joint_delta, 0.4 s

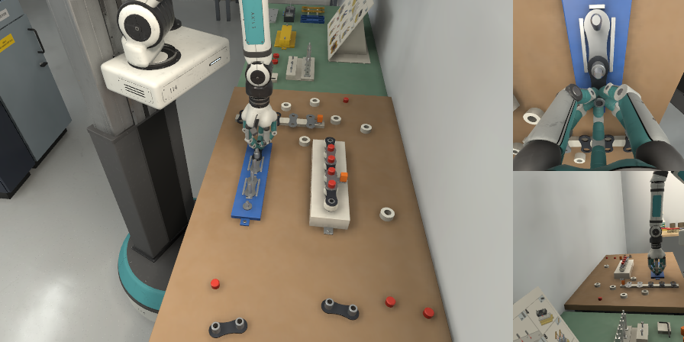R joints -24 32 143 -2 4 -124, 329 118 886, 0 0 -100, -86 51 0, 12, tips 0 -13 146, 13 -4 147, 9 12 146, -8 11 146, -12 -4 146. Torso joints 793. Base. Camera 805 -649 1620, -39 61 -69, 85 53 0

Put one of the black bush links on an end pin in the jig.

R501500500500500499503t500499500i501500500m500501500r498502500l499500500
